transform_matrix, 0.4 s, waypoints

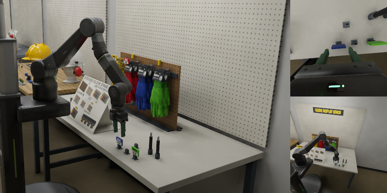R 269 -519 92, 7 0 -100, -1 -100 0, 65. Base. Camera -587 -1922 718, 57 78 -25, 82 -58 4
matrix: 0.998 -0.006 0.069 0.269 -0.006 -1.000 -0.001 -0.519 0.069 0.000 -0.998 0.092; gripper: 0.065
base: 0.000 0.000 0.000

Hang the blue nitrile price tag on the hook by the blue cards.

matrix: 0.998 -0.006 0.069 0.271 -0.006 -1.000 -0.001 -0.519 0.069 0.000 -0.998 0.055
